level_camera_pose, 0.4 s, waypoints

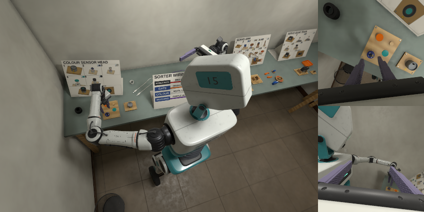R 234 629 632, -79 7 -61, -60 9 80, 128. L -301 1065 562, 0 100 -1, 63 1 78, 46. Base. Camera 1165, 8 86 50, 100 -10 0
R558657408421507439440509580128 L425766391500600499563501578046 B500500500

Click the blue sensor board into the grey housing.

R558657408421507439440508579128 L424775391499600500563501578046
